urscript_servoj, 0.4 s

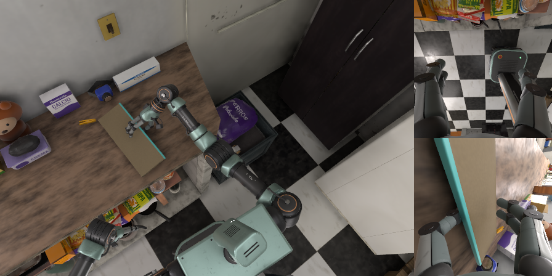R joints 72 -14 38 -135 99 110, 663 76 973, -6 75 -66, -5 66 75, 54, tips 0 -39 145, 12 32 147, -12 32 147. L joints 6 101 142 -79 85 -39, 315 326 917, 0 0 -100, 0 -100 0, 126, tips 0 75 145, 12 -74 147, -12 -74 147. Torso joints 561. Camera 88 132 2113, 32 -25 -91, -51 -86 5
servoj([1.2635, -0.2364, 0.6673, -2.3642, 1.7258, 1.9230]) # right
rq_move(145) # right
set_thumb([0.000, -0.039, 0.145]) # right
set_index([0.012, 0.032, 0.147]) # right
set_middle([-0.012, 0.032, 0.147]) # right
servoj([0.1053, 1.7621, 2.4866, -1.3716, 1.4843, -0.6738]) # left
rq_move(0) # left
set_thumb([0.000, 0.075, 0.145]) # left
set_index([0.012, -0.074, 0.147]) # left
set_middle([-0.012, -0.074, 0.147]) # left
set_torso([0.561])

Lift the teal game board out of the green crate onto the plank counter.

servoj([1.2918, -0.2496, 0.6382, -2.4077, 1.7314, 1.9269]) # right
rq_move(114) # right
set_thumb([0.000, -0.047, 0.145]) # right
set_index([0.012, 0.040, 0.147]) # right
set_middle([-0.012, 0.040, 0.147]) # right
servoj([0.1035, 1.7665, 2.4863, -1.3700, 1.4800, -0.6748]) # left
